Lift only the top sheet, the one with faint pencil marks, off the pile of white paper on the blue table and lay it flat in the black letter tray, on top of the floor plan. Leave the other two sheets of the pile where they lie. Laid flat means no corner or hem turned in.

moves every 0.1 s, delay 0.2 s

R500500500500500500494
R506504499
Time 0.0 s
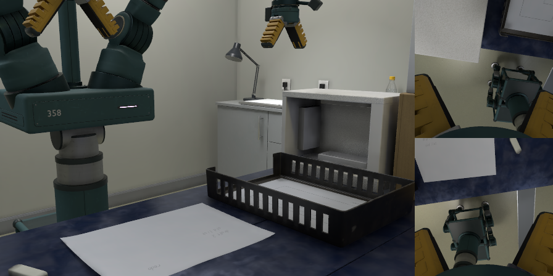C511 R443491425500600500423500437087e387406478 L548493525500600500423500436087e492407577

R514509497500500500488
R525517495
R532525493500501500483
R536532493
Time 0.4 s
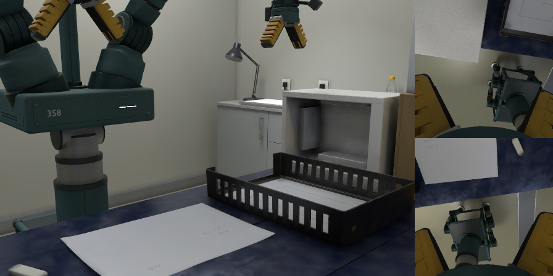C511 R446493424500600500423500437082e389408476 L548492525500600500423500436087e492407577

R536537493
R535541493500501500500
R531543493
R528545494499501499500
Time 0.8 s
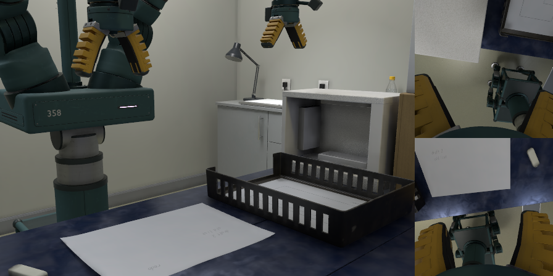C511 R461506421500600500422500437071e402418471 L548493525500600500423500436087e492407577

R525547495499502499500
R522548495
R519549495
R517551496
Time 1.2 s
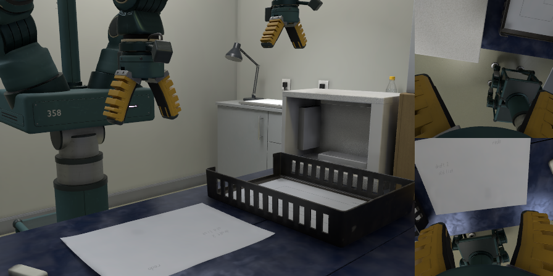C511 R472525419500600500421500439071e414433466 L548493525500600500423500436087e492407577

R514552497500501500500
R511551498
R508550498499501499500
R506547499
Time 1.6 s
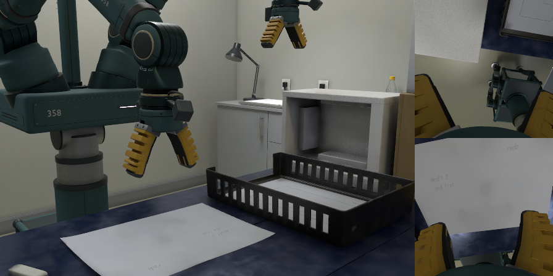C511 R479546417499600501420500440071e423450463 L548493525500600500423500436087e492407577

R503541499
R502534499
R501527499
R501520500
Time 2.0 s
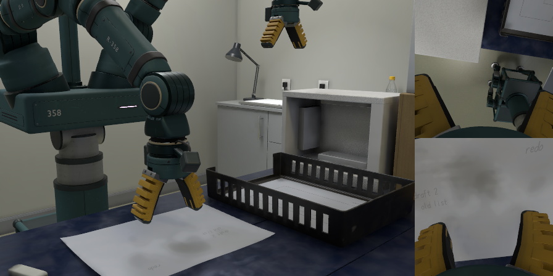C511 R481564417500600500420500440071e427466461 L548493525500600500423500436087e492407577

R500515500
R500510500
R499508500
R500505500
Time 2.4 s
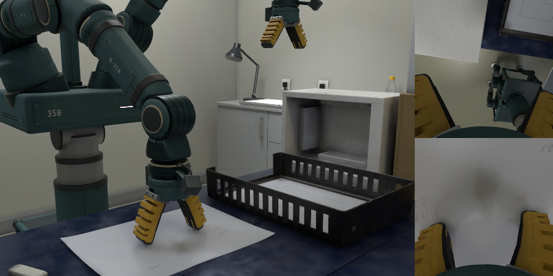C511 R481572417500600500420500440071e428474461 L548493525500600500423500436087e492407577

R500504500500500500497
hold
hold
hold
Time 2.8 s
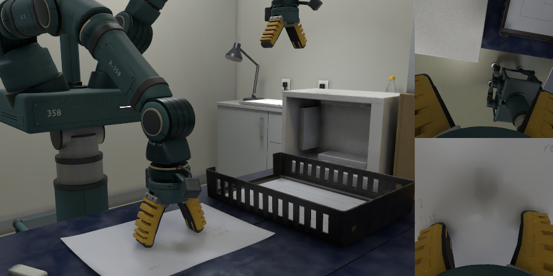C511 R481572417500600500420500440071e429475461 L548492525500600500423500436087e492407577

hold
hold
hold
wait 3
R499503500
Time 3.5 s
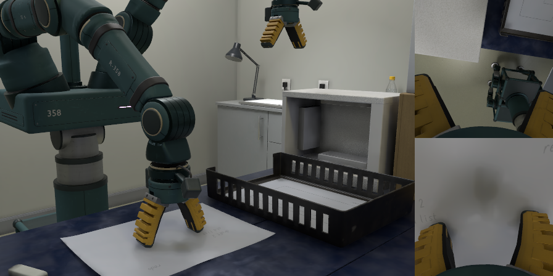C511 R481572417500600500420500440071e429475461 L548492525500600500423500436087e492407577

R499501500500500500492
R500500500
R500501501501500500494
hold
R500501500500500500490
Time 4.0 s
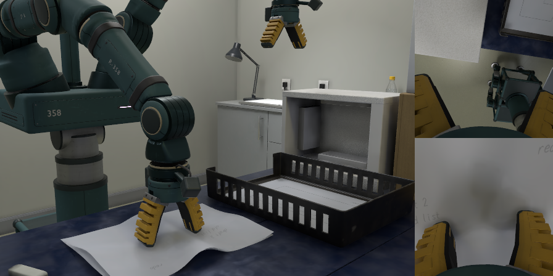C511 R481572417500600499420500440066e428474461 L548493525500600500423500436087e492407577

R500501501500500501490
R500502501500500501505
hold
hold
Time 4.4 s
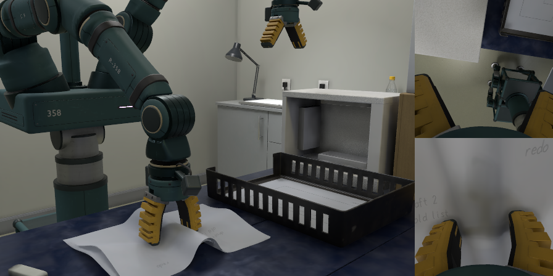C511 R481571417500600499420500440054e429474461 L548492525500600500423500436087e492407577

R499502500501500500497
R499500500500500500490
R499500500500500500490
R500500501500500500490
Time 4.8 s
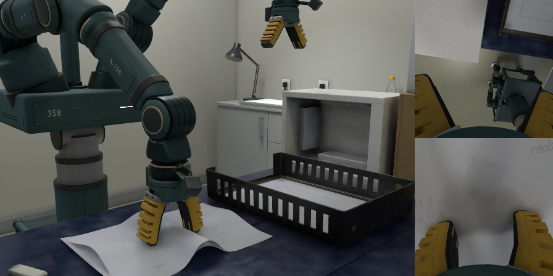C511 R481572417500600500420500440061e429474461 L548493525500600500423500436087e492407577

hold
hold
R500501500500500500493
hold
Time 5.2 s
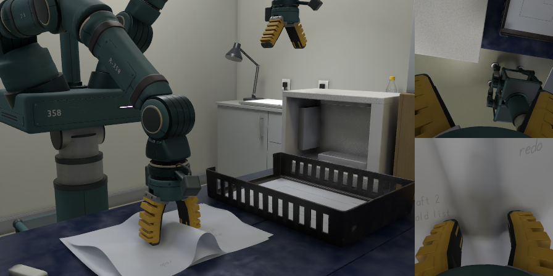C511 R481571417500600500420500441053e428474461 L548493525500600500423500436087e492407577

hold
R500501500500500500504
R500501500500500500490
hold
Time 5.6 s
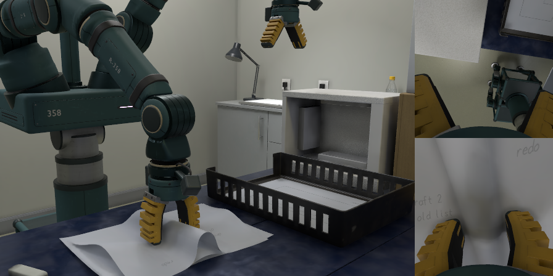C511 R481571417500600500420500441048e428474461 L548493525500600500423500436087e492407577

R500501500500500500493
hold
R500501500500500500497
R500500500
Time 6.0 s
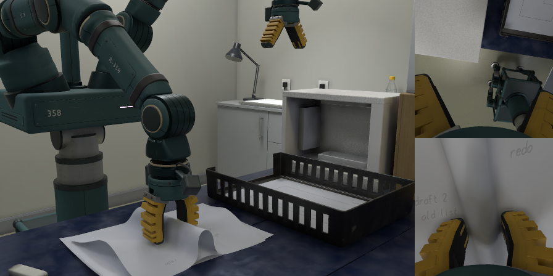C511 R481571417500600500420500441041e428474461 L548493525500600500423500436087e492407577

R500498500500500500490
R500496500
R500493500500500500490
R500491500
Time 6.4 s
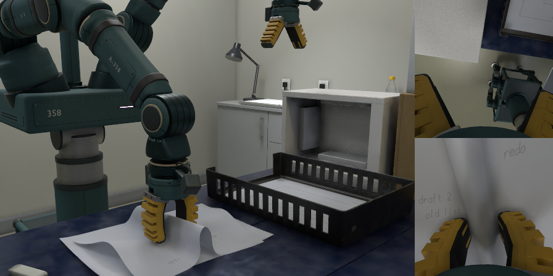C511 R481571417500600500420500441035e428473461 L548493525500600500423500436087e492407577

R500489500500500500496
R500486500
R500483500
R500477500
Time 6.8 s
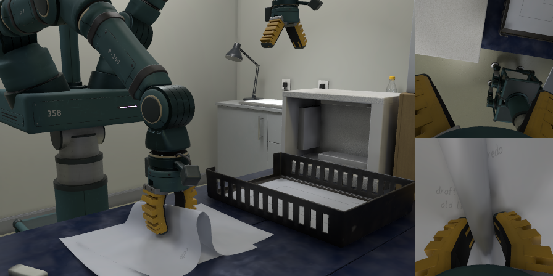C511 R481567417500600500420500440025e428470461 L548493525500600500423500436087e492407577

R500471500
R501462500500500500496
R500458500501500500509
R500456500
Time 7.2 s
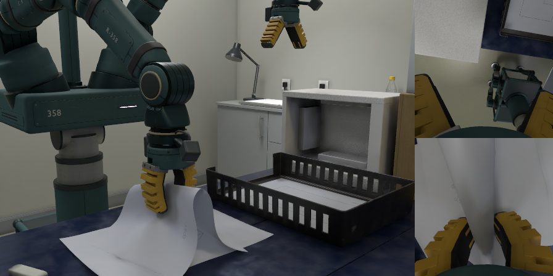C511 R481557417500600499420500440023e427462462 L548493525500600500423500436087e492407577

R500458500
R500464500
R500474500
R500485499
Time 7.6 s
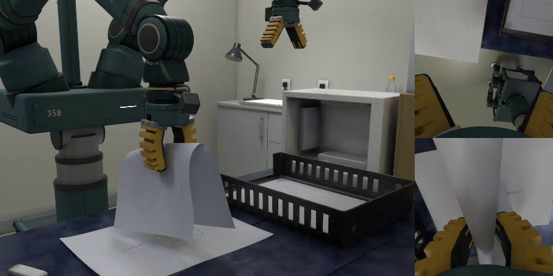C511 R481539417501600500420500440025e424450463 L548493525500600500423500436087e492407577

R500495500
hold
hold
hold
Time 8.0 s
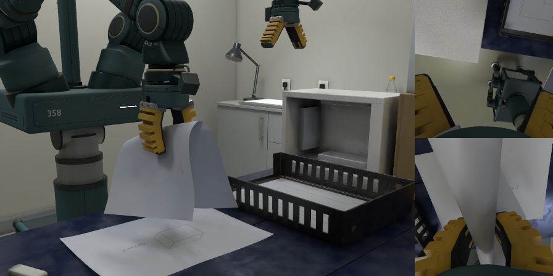C511 R481534417500600500420500440025e423446464 L548493525500600500423500436087e492407577

hold
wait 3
R501493501498492500500
R502485502497485501500
R505477506496481501500
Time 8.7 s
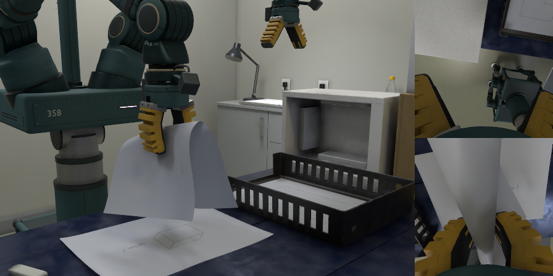C511 R481534417500600500420500440025e423446464 L548493525500600500423500436087e492407577

R508474510496481500500
R513474516496481500500
R517475522496481501500
R520481527496482501500
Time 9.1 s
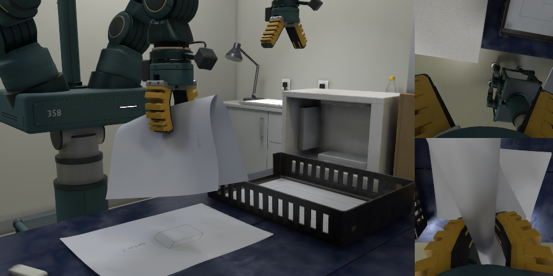C511 R484524420501600494439496421025e422440467 L548493525500600500423500436087e492407576

R522484529496482500500
R523489531497481500500
R524491532496481501500
R524494532496482501500
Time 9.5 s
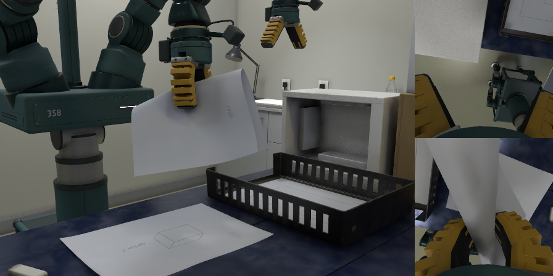C511 R492517430502599489461491408025e424434473 L548493525500600500423500436087e492407576

R524495532496482500500
R524496532497481500500
R525497533496481500500
R525499533496481501500
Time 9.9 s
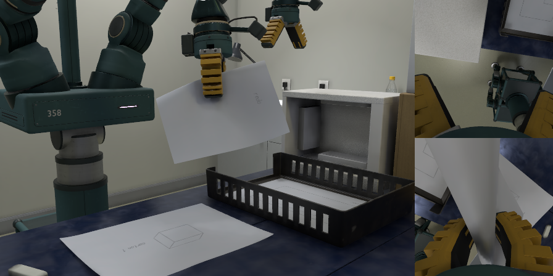C511 R502514443505599484487485402025e428432479 L548493525500600500423500436087e492407576

R525499532496481500500
R524500532496481500500
R524502532496481500500
R524504533496481500500
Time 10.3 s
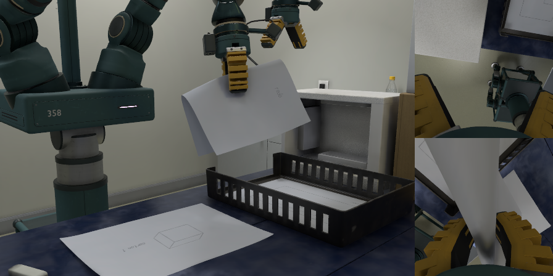C511 R513513456509598481514480403025e433432486 L548493525500600500423500436087e492407577

R523507531496482500500
R522514528497481500500
R518520523496481500500
R511525514496482501500
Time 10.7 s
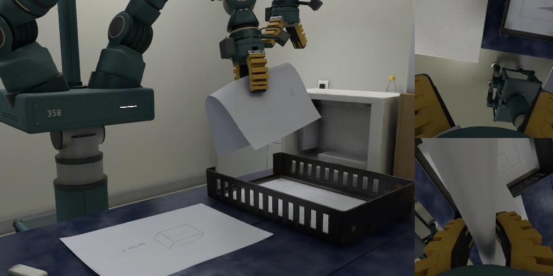C511 R522516469514597478539475411025e438434492 L548493525500600500423500436087e492407577

R506528509496483500500
R502528503498489500500
R501527501
R502530499499499499500
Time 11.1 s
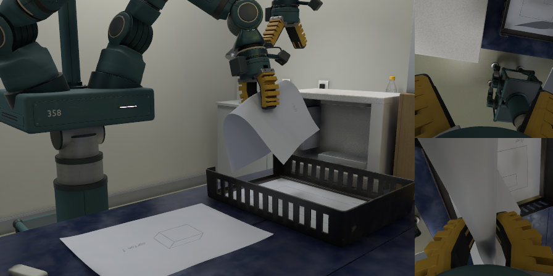C511 R527526475518596477559471425025e443440494 L548493525500600500423500436087e492407577

R504532497497500497500
R510529492494500495500
R516521487491500492500
R520517484488500489500
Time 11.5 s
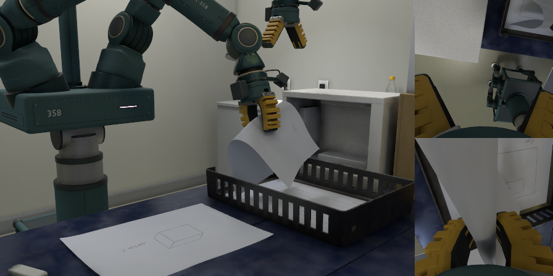C511 R528538474521595475560468427025e446447495 L548493525500600500423500436087e492407577

R522514483487500488503
R522514483487500489500
R520514484488500490510
R517516488492500493500
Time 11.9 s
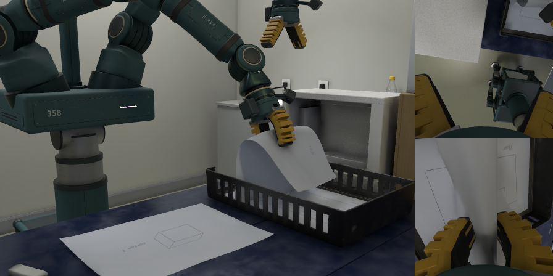C511 R536545467533586460554448434025e451455501 L548493525500600500423500436087e492407577

R513517490
R509518492
R506518494500500500511
R504516498
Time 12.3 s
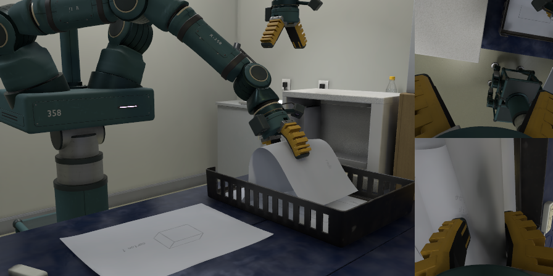C511 R542552462539579453550439439037e455466505 L548493525500600500423500436087e492407577

R503514499
R501514499
R500513499
R500508500
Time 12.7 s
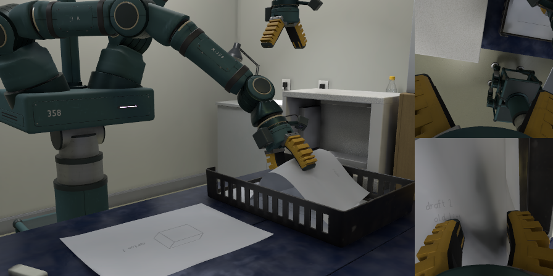C511 R544559461539579453550439439050e456475503 L548493525500600500423500436087e492407577

hold
hold
R500500500
hold
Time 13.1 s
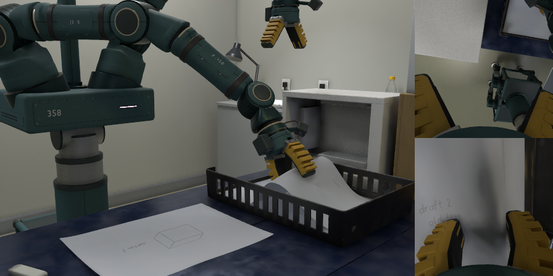C511 R544562461539579453550439439050e456478503 L548493525500600500423500436087e492407577

hold
hold
hold
hold
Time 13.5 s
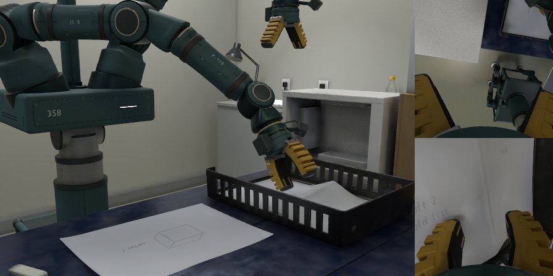C511 R544562461539579453550439439050e456478503 L548493525500600500423500436087e492407577

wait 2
R500500500500500500514
R500501500500500500527
R500499500
R500497500500500500533
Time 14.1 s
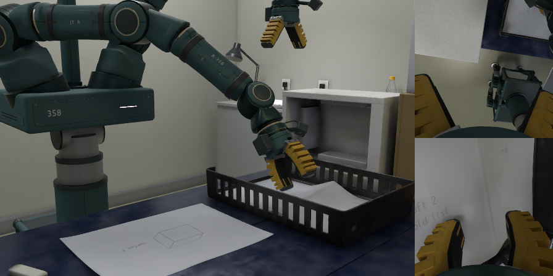C511 R544562461539579453550439439050e456478503 L548493525500600500423500436087e492407577

R500495500
R500494500
R499489500
R498482501
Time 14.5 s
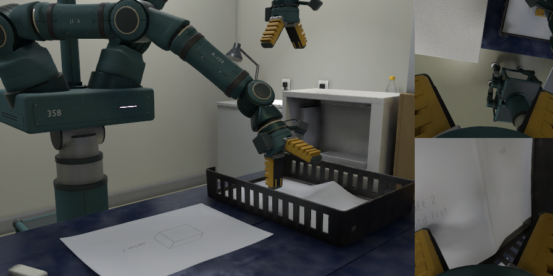C511 R544560461539579453550439439087e456477503 L548493525500600500423500436087e492407577

R494473502
R490465504
R485459506
R480457508500500500500e488446506
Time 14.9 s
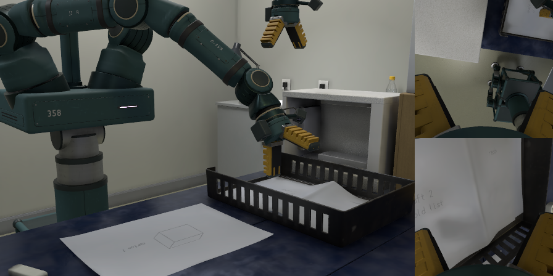C511 R542552462539579453550439439087e455469504 L548493525500600500423500436087e492407577

R475457509
R471460510
R470464511
R471469511
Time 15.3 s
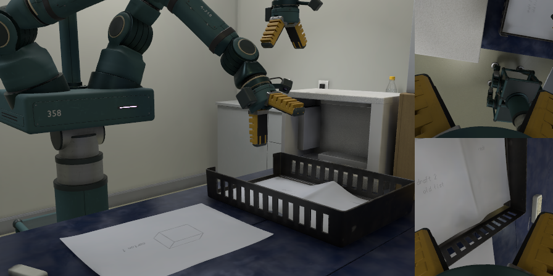C511 R534535465540579453550438440087e451448507 L548493525500600500423500436087e492407577

R476477509
R481483506
R490492503
R496497501
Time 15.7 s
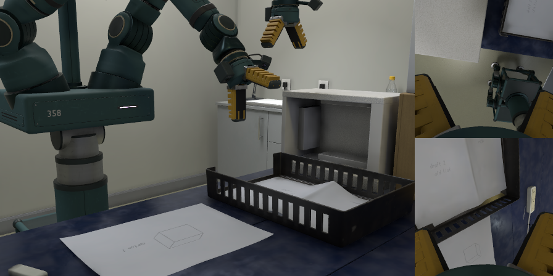C511 R523523469540579453550438439087e444430514 L548492525500600500423500436087e492407577

hold
R500500500
hold
hold
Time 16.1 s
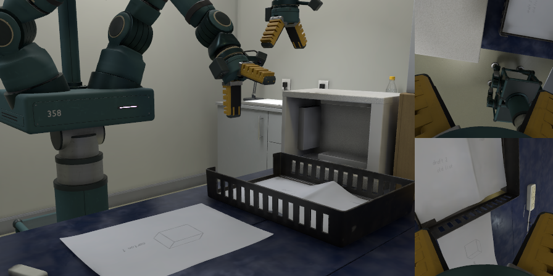C511 R521522470540579453550438439087e442427515 L548493525500600500423500436087e492407577

hold
hold
hold
hold
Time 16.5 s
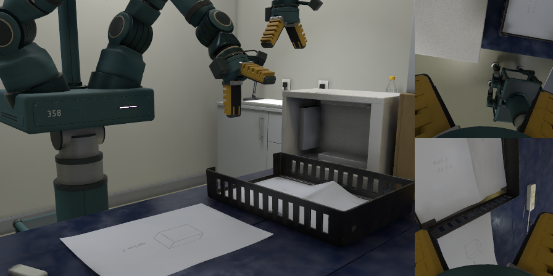C511 R521522470539579453550438439087e442427515 L548493525500600500423500436087e492407577

hold
hold
hold
hold
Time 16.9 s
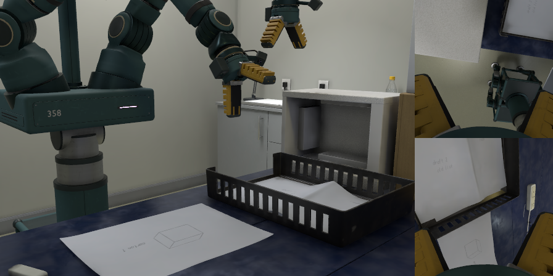C511 R521522470539579453550438439087e442427515 L548493525500600500423500436087e492407577

done
